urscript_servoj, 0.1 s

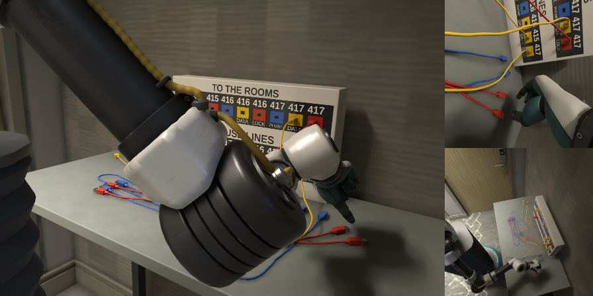R joints -4 43 87 7 -38 0, 454 -581 911, 15 -58 -80, 99 12 10, 15, tips 15 26 124, 15 68 126, 6 43 74, -10 40 66, -21 39 59. Torso joints 438. Base. Camera -260 -454 1219, 95 18 -26, 19 -98 3
servoj([-0.0754, 0.7540, 1.5184, 0.1178, -0.6587, -0.0010])
rq_move(216)
set_thumb([0.015, 0.026, 0.124])
set_index([0.015, 0.068, 0.126])
set_middle([0.006, 0.043, 0.074])
set_ring([-0.010, 0.040, 0.066])
set_little([-0.021, 0.039, 0.059])
set_torso([0.438])
set_base([0.000, 0.000, 0.0000])

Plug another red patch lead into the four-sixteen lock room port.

servoj([-0.1338, 0.7988, 1.5188, 0.2210, -0.5959, -0.1667])
rq_move(214)
set_thumb([0.015, 0.026, 0.125])
set_middle([0.006, 0.044, 0.075])
set_ring([-0.010, 0.040, 0.065])
set_base([0.000, 0.000, 0.0001])
